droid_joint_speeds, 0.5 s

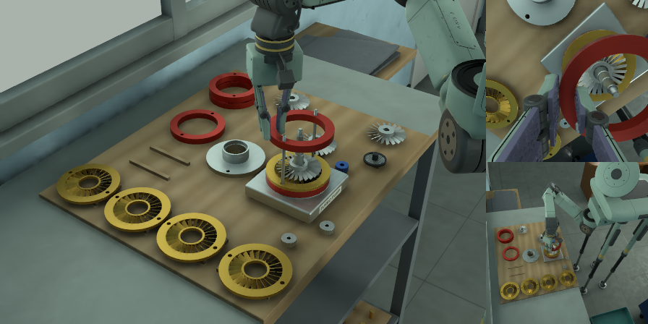R joints 50 111 -65 124 -58 97 -57, 550 114 169, 0 0 -100, -67 -75 0, 15. Torso joints 617. Base. Camera 23 911 780, 48 -65 -59, -81 -59 -1

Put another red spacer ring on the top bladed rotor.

[0.00, -0.12, -0.23, 0.17, -0.23, -0.17, 0.06, 1.00, 0.000, 0.000, 0.000, 0.000]
